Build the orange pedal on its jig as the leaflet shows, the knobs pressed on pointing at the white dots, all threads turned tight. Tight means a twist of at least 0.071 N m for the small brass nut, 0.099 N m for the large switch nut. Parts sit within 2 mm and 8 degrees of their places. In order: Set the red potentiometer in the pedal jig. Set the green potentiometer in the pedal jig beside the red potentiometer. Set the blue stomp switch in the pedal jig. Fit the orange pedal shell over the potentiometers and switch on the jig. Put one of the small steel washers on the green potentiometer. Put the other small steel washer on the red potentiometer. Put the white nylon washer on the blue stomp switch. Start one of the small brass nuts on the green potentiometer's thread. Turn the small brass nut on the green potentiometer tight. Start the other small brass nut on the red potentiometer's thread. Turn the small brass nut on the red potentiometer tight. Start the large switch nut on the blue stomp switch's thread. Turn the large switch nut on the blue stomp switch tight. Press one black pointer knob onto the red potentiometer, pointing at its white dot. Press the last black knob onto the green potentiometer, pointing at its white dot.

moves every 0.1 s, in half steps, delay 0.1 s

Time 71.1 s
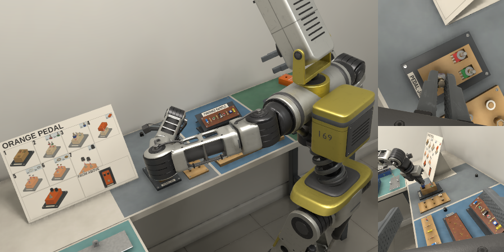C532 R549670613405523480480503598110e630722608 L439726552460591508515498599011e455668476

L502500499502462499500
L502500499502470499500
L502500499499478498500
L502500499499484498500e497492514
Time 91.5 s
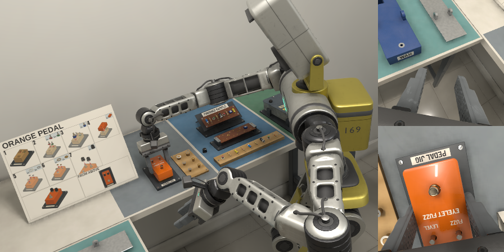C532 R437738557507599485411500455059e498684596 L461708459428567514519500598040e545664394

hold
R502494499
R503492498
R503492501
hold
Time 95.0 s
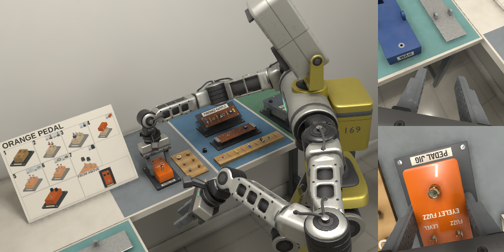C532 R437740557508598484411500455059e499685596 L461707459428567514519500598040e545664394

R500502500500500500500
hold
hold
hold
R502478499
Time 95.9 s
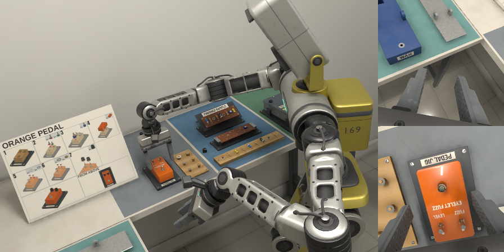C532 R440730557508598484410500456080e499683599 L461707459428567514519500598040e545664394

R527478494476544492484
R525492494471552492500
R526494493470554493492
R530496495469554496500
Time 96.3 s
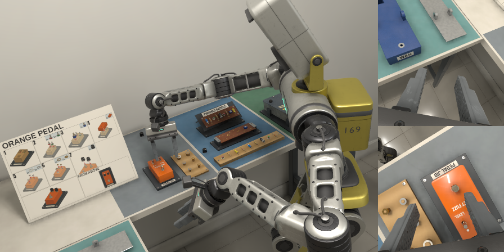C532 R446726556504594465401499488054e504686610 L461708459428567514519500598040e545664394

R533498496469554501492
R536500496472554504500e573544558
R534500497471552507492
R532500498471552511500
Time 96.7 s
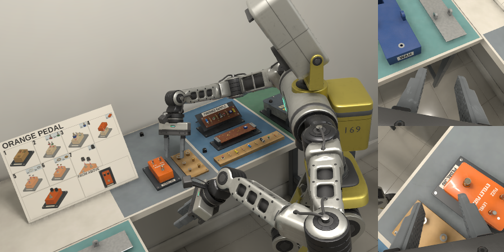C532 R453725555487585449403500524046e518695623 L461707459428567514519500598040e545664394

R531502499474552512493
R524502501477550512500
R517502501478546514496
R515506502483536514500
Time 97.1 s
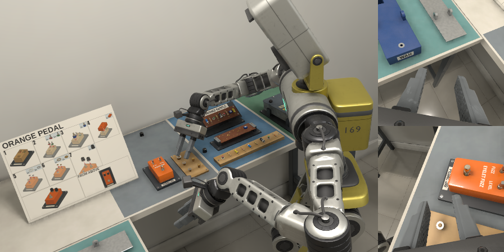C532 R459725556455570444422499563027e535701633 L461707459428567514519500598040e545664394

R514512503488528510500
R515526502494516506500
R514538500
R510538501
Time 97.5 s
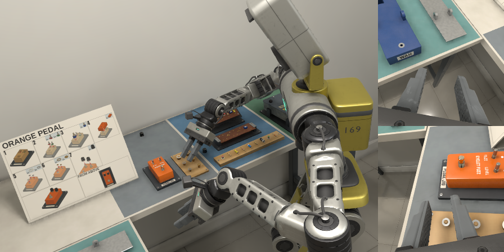C532 R463729556441562448434500575027e545705635 L461707459428567514519500598040e545664394

R504530500
R500516500
R500506500
hold
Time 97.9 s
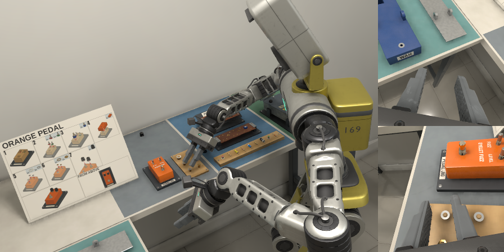C532 R464735556441562448434500575027e548707634 L461707459428567514519500598040e545664394

hold
hold
R498508501498500501496
R498518501498500501494
R500522500
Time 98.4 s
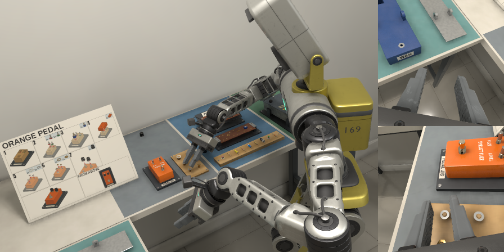C532 R463735556441562448434500575023e548707634 L461707459428567514519500598040e545664394

R500520500
R500514500
R500510500
R500506500
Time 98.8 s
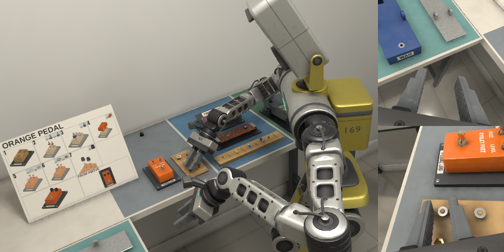C532 R463740556441562448434500575021e549708634 L461707459428567514519500598040e545664394

hold
hold
R500500500500500500493
hold
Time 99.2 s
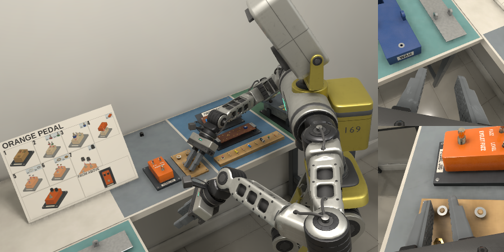C532 R463740556441562448434500575017e549708633 L461707459428567514519500598040e545664394

R500500500500500500494
hold
hold
hold
R496482500500500500496
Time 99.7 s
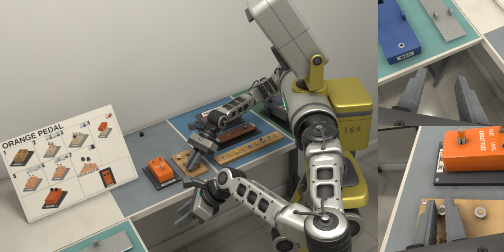C532 R463740556441562448434500575012e549708633 L461707459428567514519500598040e545664394

R490462504500502500500
R465456513500508500500
R442462520500512500500
R430464524500514500500
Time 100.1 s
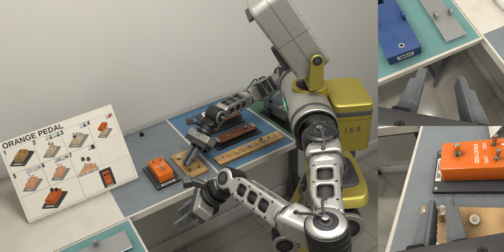C532 R460734557440562449436500577012e546707633 L461707459427567514519500598040e545664394

R428464525500516500500
R432466524500516500500
R440472522500512500500
R451482517500510500500
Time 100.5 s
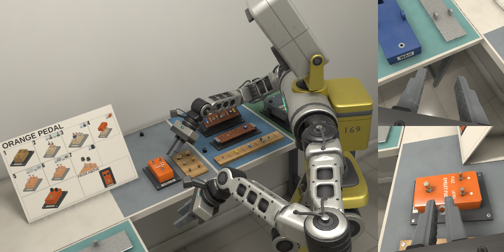C532 R447727562435562455443500582012e537707629 L461707459428567514519500598040e545664394

R461490513500510500500
R477504508
R492514503
R500512500
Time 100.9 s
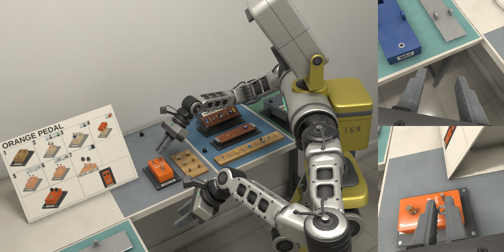C532 R436724565432562460450501587012e532706626 L461707459428567514519500598040e545664394

hold
R500502500
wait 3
R499502498
R498506497
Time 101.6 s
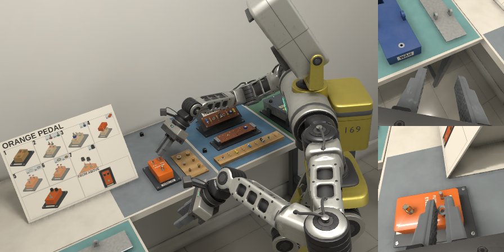C532 R436726565432562460450501587012e532707626 L461707459428567514519500598040e545664394

R498508497
R499508498
R500510500
R500510500
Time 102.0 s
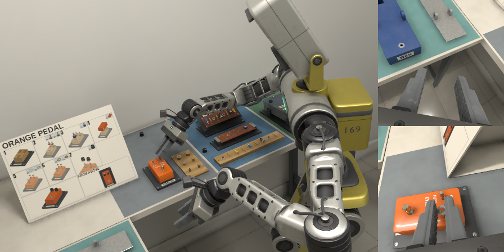C532 R436727565432562460450501587012e532707626 L461707459428567514519500598040e545664394

R500510500
R500510500
R500510500
R500510500
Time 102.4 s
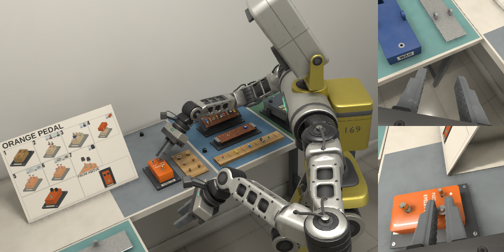C532 R436730565432562460450501587012e533708625 L461707459428567514519500598040e545664394

R500510500
R500510500
R500508500
hold
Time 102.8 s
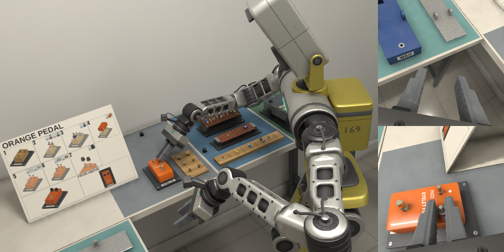C532 R436732565432562460450501587012e533709625 L461707459428567514519500598040e545664394

hold
hold
R500500500500500500510
R500500500500500500508
hold
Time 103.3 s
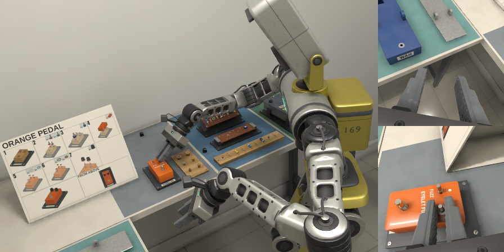C532 R436732565432562460450501587020e533709625 L461707459428567514519500598040e545664394

hold
hold
hold
R500480500
R506460501500500500503
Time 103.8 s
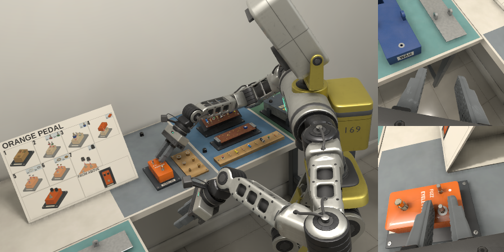C532 R436732565432562460450501587020e533709625 L461707459428567514519500598040e545664394

R525448503500498500500
R548450505500494500500
R571472507500490500500
R581500508500488500504e557478549
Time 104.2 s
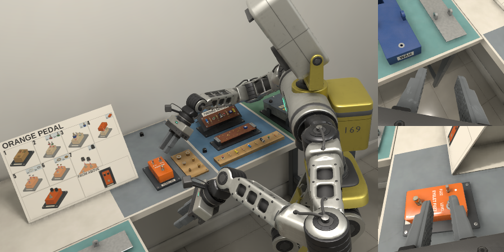C532 R443722566433562458447500585023e535706629 L461707459428567514519500598040e545664394

R571526504500490500500e555484538
R552540503500494500500
R530546502
R513544501
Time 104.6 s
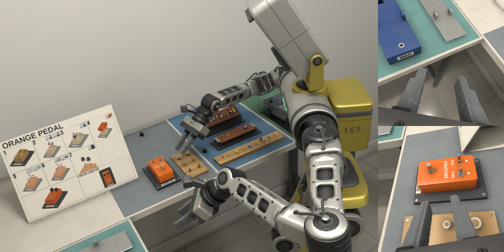C532 R457727567436562455443500582027e547703637 L461707459428567514519500598040e545664394

R503536501
R502528499
hold
hold
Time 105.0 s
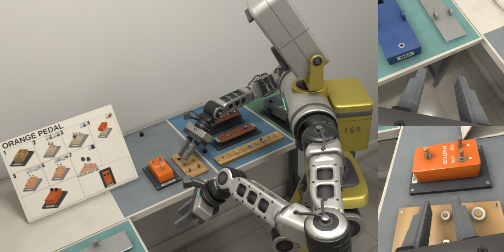C532 R458735567436562455442500582027e550705637 L461707459428567514519500598040e545664394

R500500500
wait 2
R498510501500500500496
R498520501500500500494
R498522501
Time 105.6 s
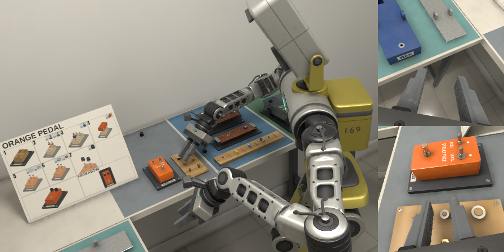C532 R458736567436562455442500582021e550705636 L461707459428567514519500598040e545664394

R498518501
R500514500
R501510497
R500506500
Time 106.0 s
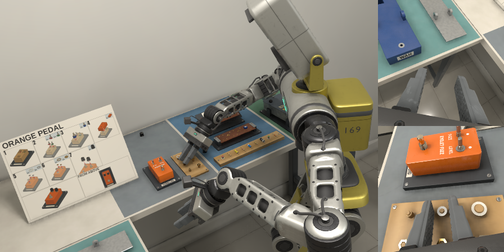C532 R458740567436562455442500582021e550706636 L461707459428567514519500598040e545664394

R500502500
hold
hold
R500500500502500499493
hold
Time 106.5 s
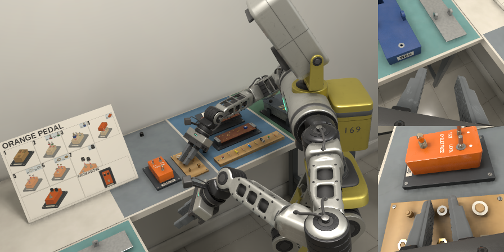C532 R458740567436562455442500582021e551707635 L461707459428567514519500598040e545664394

R500500500500500500495
R500500500
hold
hold
R500500500501500502495
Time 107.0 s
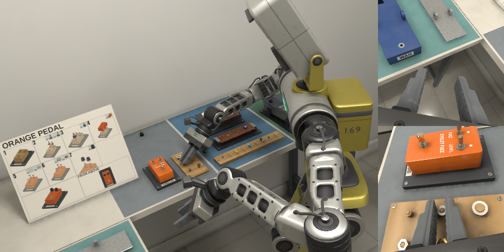C532 R458740567436562455442500582013e550707635 L461707459428567514519500598040e545664394

hold
hold
R500480500
R494458499
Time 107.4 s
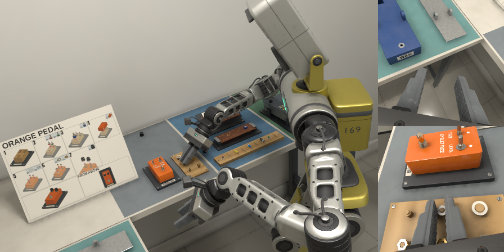C532 R458740567436562455442499582012e551707635 L461707459428567514519500598040e545664394

R476442496499502498500
R455438493500506500500
R433452488500510500500
R420470487500514500500
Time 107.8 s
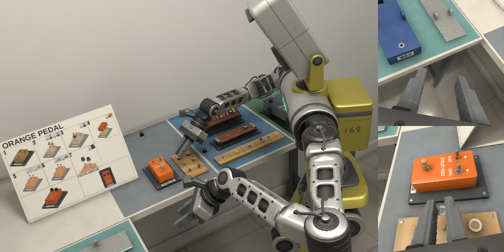C532 R453729566435562456444500583012e545705634 L461707459428567514519500598040e545664394

R422482486500514500500
R430486488500512500500
R442490492501510502500
R455496493501508502500
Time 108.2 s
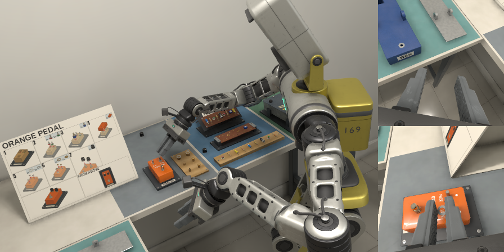C532 R436724563431562463452500588012e531708624 L461707459428567514519500598040e545664394

R473508496
R490516499
R498514501
hold
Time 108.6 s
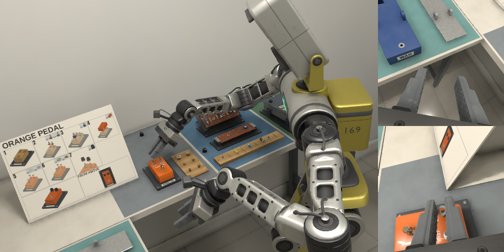C532 R430725562430562465455499589012e527709620 L461707459428567514519500598040e545664394

hold
hold
R499502498
R498506497
R495508496
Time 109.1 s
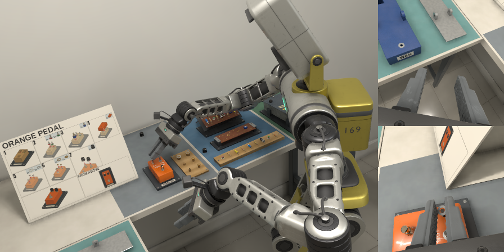C532 R429726562430562465455499589012e527709620 L461707459428567514519500598040e545664394

R498508497
R499508498
R499510498
R499510498
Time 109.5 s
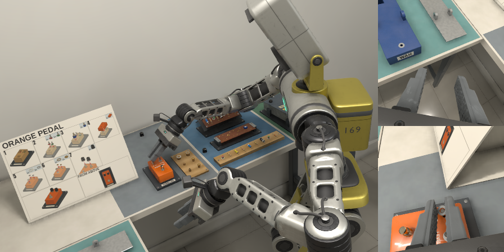C532 R429728561430562465455499589012e527710619 L461707459428567514519500598040e545664394

R500510500
R501510502
R500510500
R500510500
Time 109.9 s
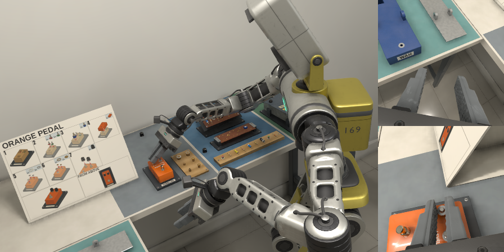C532 R429730561430562465455499589012e527710619 L461707459428567514519500598040e545664394

R500510500
R500508500
R500506500
hold
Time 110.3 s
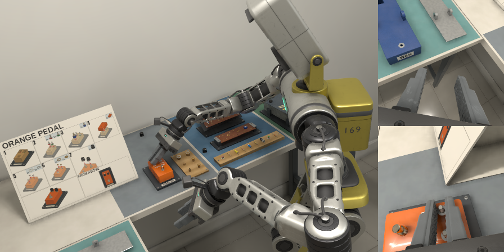C532 R429732561430562465455499589012e528711618 L461707459428567514519500598040e545664394

hold
R500500500500500500510
R500500500500500500507
hold
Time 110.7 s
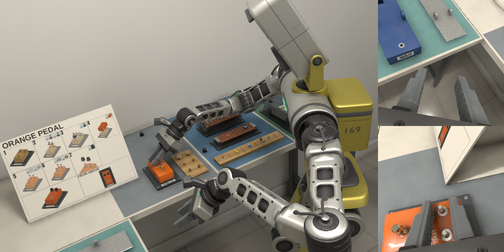C532 R429732561430562465455499589022e528711618 L461707459428567514519500598040e545664394

hold
hold
hold
R501476502
R508454505500500500504
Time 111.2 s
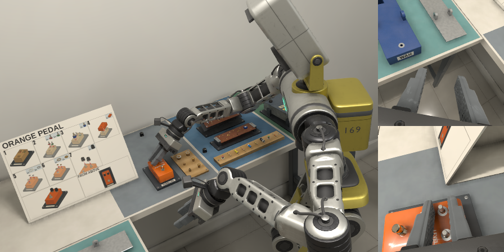C532 R429732561430562465455499589019e528711618 L461707459428567514519500598040e545664394

R528446518500498500500e510474534
R551454536499496498505
R571472552499496498500
R580496555499494498504
